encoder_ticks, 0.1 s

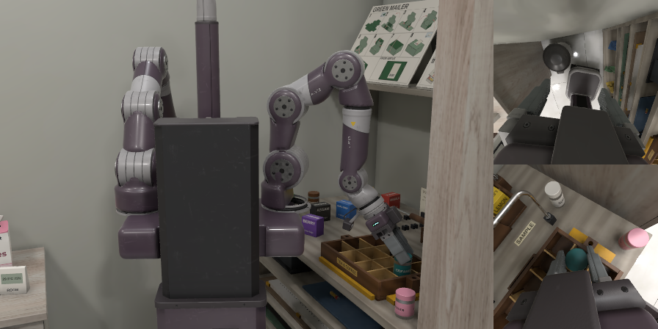R joints 107 1 44 136 9 -39 0, -47 -474 93, -26 -55 -80, -90 43 0, 42. L joints -4 24 9 110 0 36 4, 430 163 133, 0 0 -100, 0 -100 0, 94. Torso joints 723. Base. Camera -1270 -67 605, 97 -2 -22, -2 -100 -1
3263,2065,2548,3594,2145,1609,2050,42,2003,2326,2154,3299,2049,2462,2092,94,723,0,0,2048

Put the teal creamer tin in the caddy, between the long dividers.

3263,2105,2591,3561,2136,1558,2061,38,2003,2326,2154,3299,2048,2462,2092,94,723,0,0,2048
